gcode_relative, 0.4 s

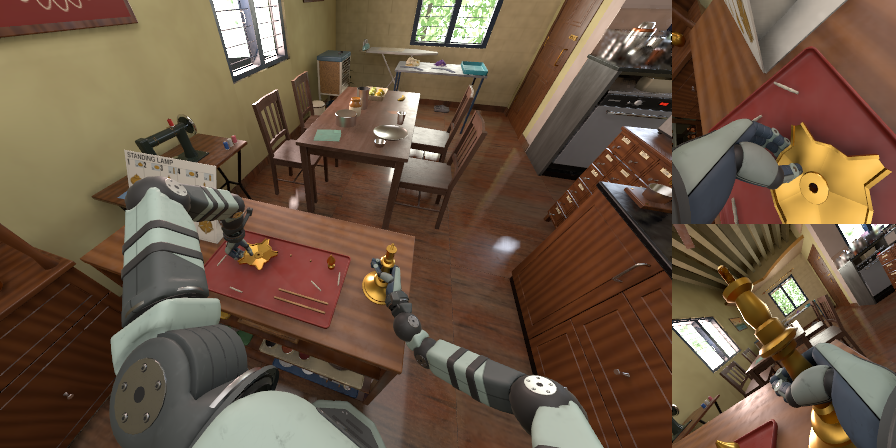R 524 161 955, 17 99 -2, 99 -17 2, 0, tips 12 40 102, 17 43 106, 4 37 103, -10 38 102. L 362 588 870, 24 -37 -90, 49 -75 44, 9, tips 13 -28 105, 19 -50 104, 5 -49 105, -8 -34 56. Base. Head 33 46. Camera 121 46 1548, 58 37 -72, 54 -84 0

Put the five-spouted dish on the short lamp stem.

T2 G91 G1 X0.2 Y-0.8 Z2.3 A-1.4 B-1.0 C-0.2 S0.0
T2 M100 (thumb) 2.4 -20.2 -9.8
T2 M100 (index) -1.2 9.7 -3.3
T2 M100 (middle) -1.0 9.9 -4.0
T2 M100 (ring) 0.0 0.0 -3.1
